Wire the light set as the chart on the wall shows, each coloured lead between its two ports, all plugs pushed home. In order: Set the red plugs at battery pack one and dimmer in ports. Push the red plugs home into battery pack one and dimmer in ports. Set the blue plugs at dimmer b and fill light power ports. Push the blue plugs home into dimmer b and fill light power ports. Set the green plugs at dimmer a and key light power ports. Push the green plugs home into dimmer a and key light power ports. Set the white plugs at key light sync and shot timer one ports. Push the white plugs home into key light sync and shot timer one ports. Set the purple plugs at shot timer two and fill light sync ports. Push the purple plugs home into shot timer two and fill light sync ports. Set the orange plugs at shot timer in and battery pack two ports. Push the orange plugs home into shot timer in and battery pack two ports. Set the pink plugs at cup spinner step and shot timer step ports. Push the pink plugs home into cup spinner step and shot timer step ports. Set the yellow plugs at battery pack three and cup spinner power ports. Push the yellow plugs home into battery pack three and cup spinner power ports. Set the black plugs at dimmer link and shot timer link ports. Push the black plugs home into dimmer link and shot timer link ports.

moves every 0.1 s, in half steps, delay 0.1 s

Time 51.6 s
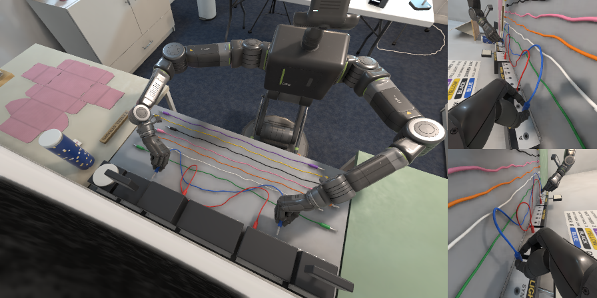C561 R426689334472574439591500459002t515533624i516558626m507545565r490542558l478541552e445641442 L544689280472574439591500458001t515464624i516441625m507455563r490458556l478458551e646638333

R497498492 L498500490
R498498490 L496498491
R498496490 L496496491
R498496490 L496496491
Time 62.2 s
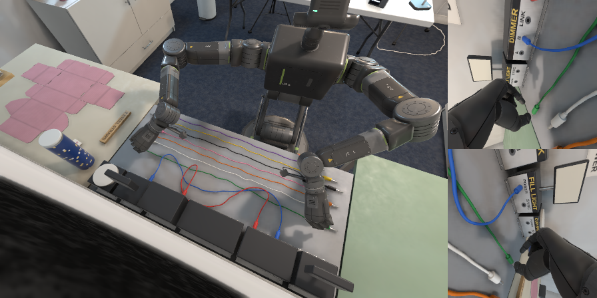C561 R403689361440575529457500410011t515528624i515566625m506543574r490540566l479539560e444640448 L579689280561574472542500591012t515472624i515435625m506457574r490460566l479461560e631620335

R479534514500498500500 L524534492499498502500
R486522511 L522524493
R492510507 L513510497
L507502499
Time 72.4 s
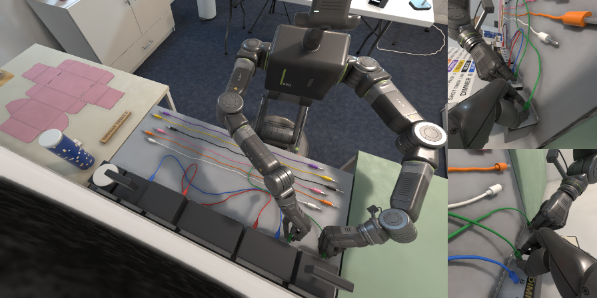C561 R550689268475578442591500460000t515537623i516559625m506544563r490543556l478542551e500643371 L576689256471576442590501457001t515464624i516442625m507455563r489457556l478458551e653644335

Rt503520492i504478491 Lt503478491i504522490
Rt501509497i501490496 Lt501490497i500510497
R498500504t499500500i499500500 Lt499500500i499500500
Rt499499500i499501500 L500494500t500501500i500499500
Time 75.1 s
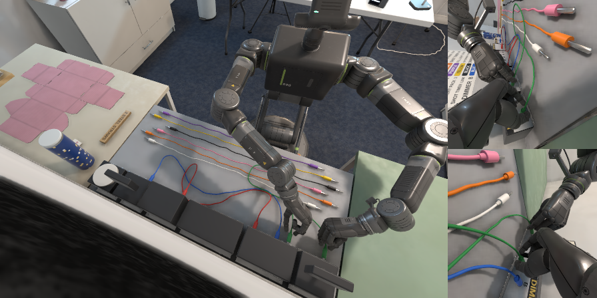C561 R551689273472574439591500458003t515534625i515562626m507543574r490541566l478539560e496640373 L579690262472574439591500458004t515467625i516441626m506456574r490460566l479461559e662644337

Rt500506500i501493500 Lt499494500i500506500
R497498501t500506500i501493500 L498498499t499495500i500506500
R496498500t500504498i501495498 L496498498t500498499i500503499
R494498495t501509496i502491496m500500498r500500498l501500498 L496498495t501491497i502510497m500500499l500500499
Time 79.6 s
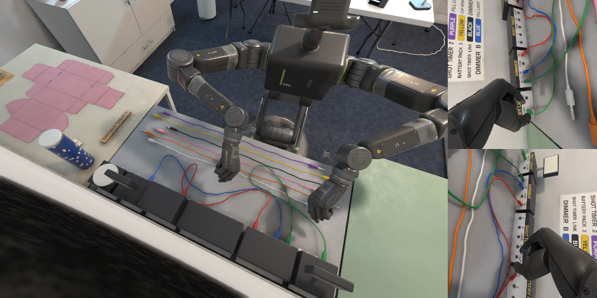C561 R485675323437574476535500406011t515528624i515566625m507543574r490540566l479539559e453628416 L574676282523574437594500534012t515472624i515435626m506456574r490460566l479461559e657616341

R416500559500530500500e479504554 L492498525500470500500
R417498557502530501500 L492500525498472499500
R417498557502528501500 L490500524500472500500
R418500559500528500500 L491502522500472500500
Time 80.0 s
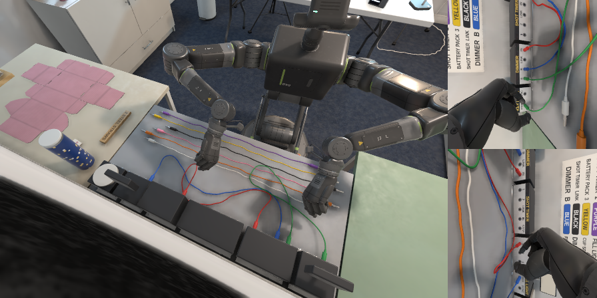C561 R467676335434574491514500401011t515528624i515566625m507543574r490540566l479539559e448630429 L572676287536574443585500553012t515472624i515435626m506456574r490460566l479461559e649615339

R416498559500530500500 L491500522500470500500
R417498557500530500500e489512553 L493500523500470500500
R417500557500528500500e493508553 L494500521500472500500e449492499
R416502559501528503500 L494506521500472500500
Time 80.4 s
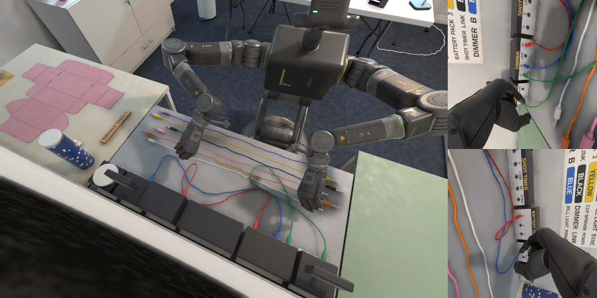C561 R448676348434575505492500400011t515528624i515566625m507543574r490540566l479539559e445634442 L570677292547574453571500571012t515472624i515435626m506456574r490460566l479461559e639614338

R419504558501528503500 L493508523498472499500
R422516557502528501500 L494520521501474498500
R425518551500526500500 L495518515500476500500
R434518545500522500500 L497516514500480500500
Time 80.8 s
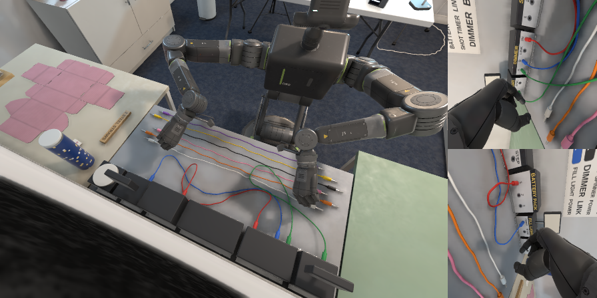C561 R430679361436574519472500404011t515528624i515566625m507543574r490540566l479539559e445637452 L569679297556574463555500583012t515472624i515435626m506456574r490460566l479461559e629615337

R447514538499520502500 L497512514500484500500
R462508530499514502500 L499510511500486500500
R473506522500510500500 L501508507500490500500
R486502511
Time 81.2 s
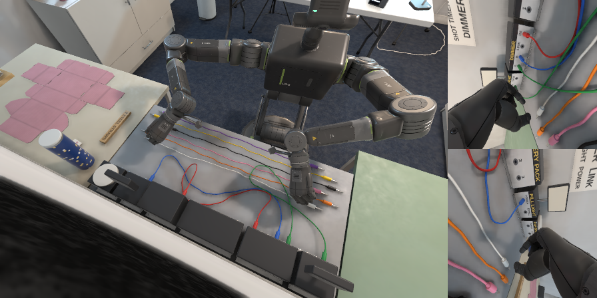C561 R419682369439575527460500408011t515528624i515566625m507543574r490540566l479539559e445640456 L568682300560574470545500590012t515472624i515435626m506456574r490460566l479461559e624617337

hold
L502498501
hold
hold
hold
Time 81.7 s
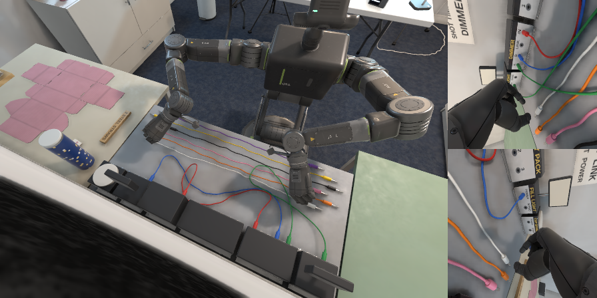C561 R418683369439575528459500409011t515528624i515566625m507543574r490540566l479539559e445640456 L568683300561574471544500590012t515472624i515435626m506456574r490460566l479461559e624617337

R504496500 L504498500
R507496499 L505498498
hold
hold
hold
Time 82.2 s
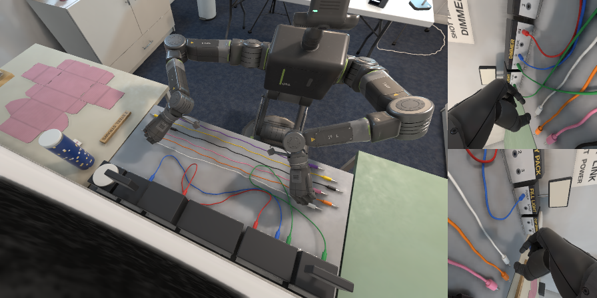C561 R418683369439575528459500409011t515528624i515566625m507543574r490540566l479539559e445640456 L568683299560574471544500590012t515472624i515435626m506456574r490460566l479461559e624617337

R494516504500502500500 L510516498500498500500
R487536509 L517536493500496500500e501518494
R481546511502502501500e499504502 L523548489500496500500e504522493
R478544511500502500500 L526544489499496502500e508522493
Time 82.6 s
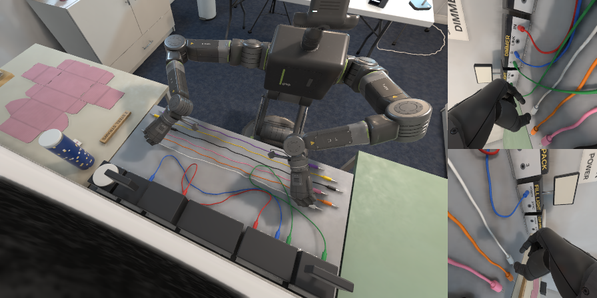C561 R415690370440574529457501410011t515528624i515566625m507543574r490540566l479539559e445641456 L571689298561574472542500591012t515472624i515435626m506456574r490460566l479461559e625620336

R480532512 L527534491
R485524512 L522524493
R492510507 L513510497
hold
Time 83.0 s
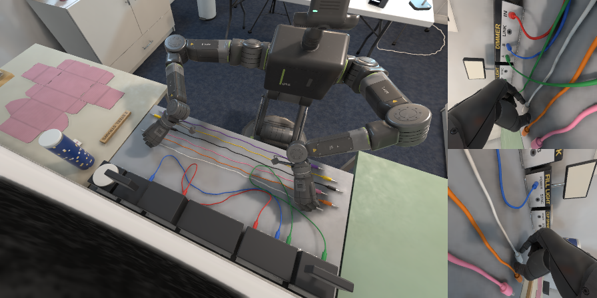C561 R412695372440575529457500410011t515528624i515565625m507543574r490540566l479539559e445641457 L575695296561574472541500591012t515472624i515435626m506456574r490460566l479461559e627623335

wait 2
Rt500504500i500495500 Lt500496500i500505500
hold
Ri501495500 Lt500496500i500506500
Rt500504501i501493500 Lt500497501i501506500
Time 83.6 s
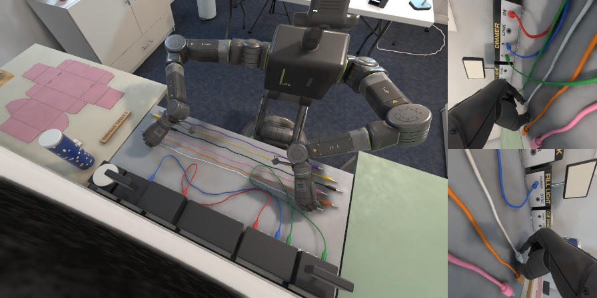C561 R412695372440575529457500410007t515531624i515563626m507543574r490540566l479539559e445641457 L575695296561574472541500591007t515469624i515438626m506456574r490460566l479461559e627623335

Rt500503500 Lt500497500i501507499
Rt500504500i501492499 Lt500495500i501508499
Rt500504500 Lt500496499i501505499
Rt500506498i501491497 Lt501490497i502510497m500500498r500499498l500499498
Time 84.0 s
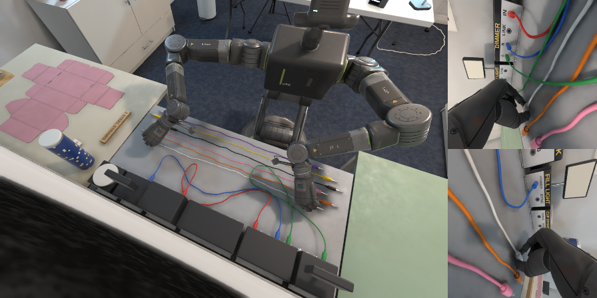C561 R412695372440575528457500410002t515534625i515560627m507543574r490540566l479539559e445641457 L575695296561574472541500591003t515467625i516442626m506456574r490460566l479461559e627623335

Rt501511496i502486495m500500497r500500497l500501498 Lt502485495i503515494m500500497r500500497l501500497
Rt502515494i503483493l501500497 L502500501i503516494m500500497r500500497l501500497
R510492498i503484494m500500497r500500497l501501497 L495494504t502484495i503517494m500500497r500500497l501499497
R525480490m500500497r500500497l501501498 L481482511m500500497r500500497l501500498
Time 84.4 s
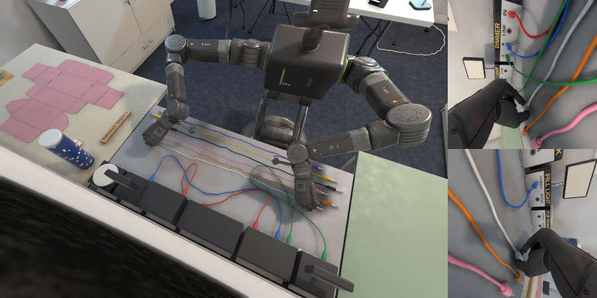C561 R412695372440575529457500410001t515535624i516558626m507543571r491540563l479539557e445641457 L575695296561574472541501591002t515466624i517443626m506456571r490460563l479461556e627623335

R542464479500494500500t501513496i502487495m500500497l500500498 L476464508500508500500m500500497r500500497l500500498
R555450467500484500500t500508498i501491497m500500497r500500497l500500498 L482446500500520500500t501489497i500512496m500500497r500500497l500500498
R564440458499476502500t500507498i501493498m500500497l500500498 L492436494500528500500t501492498i499508497m500500497l500500498
R570440455500472500500m500500497r499501498l500501498 L498434490500530500500m500500497r499499498l500499499e539460511
